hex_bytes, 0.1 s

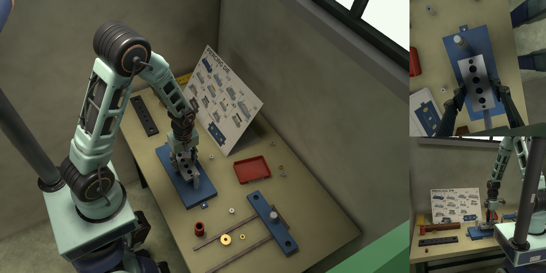R -60 1017 636, 0 100 0, -88 0 -47, 60. Base. Camera 1099, 1 80 60, 100 -2 0

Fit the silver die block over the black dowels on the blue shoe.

8037FF821800800800A2C800800800
